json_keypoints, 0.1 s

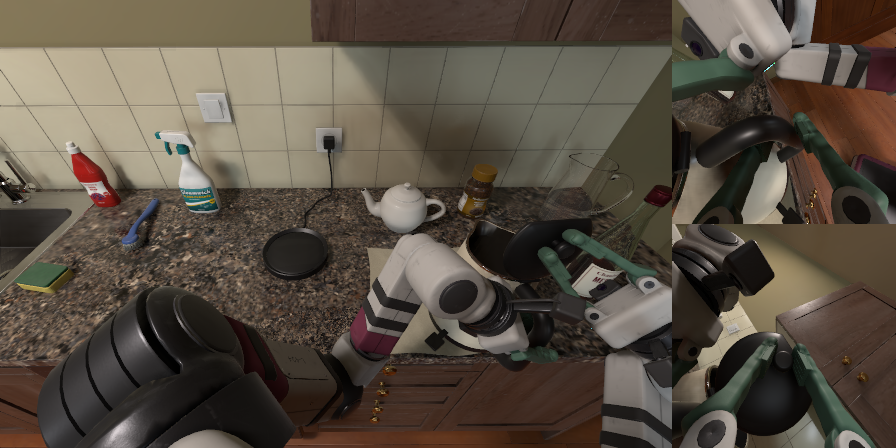R 482 29 339, -13 87 48, 57 -33 75, 17. L 454 -7 202, 53 -57 -62, -78 -61 -11, 24. Camera 114 60 595, 53 53 -66, 70 -71 0
{"right": {"points": [497.8, -74.9, 281.4, 471.3, 35.2, 325.4, 492.7, 22.8, 353.4]}, "left": {"points": [389.5, 62.1, 276.5, 436.3, -20.3, 199.7, 470.9, 6.6, 204.5]}}

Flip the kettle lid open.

{"right": {"points": [494.4, -76.5, 281.5, 457.8, 39.2, 312.3, 498.9, 15.8, 365.9]}, "left": {"points": [385.4, 62.2, 282.2, 443.7, -11.4, 206.7, 459.7, 1.2, 209.7]}}
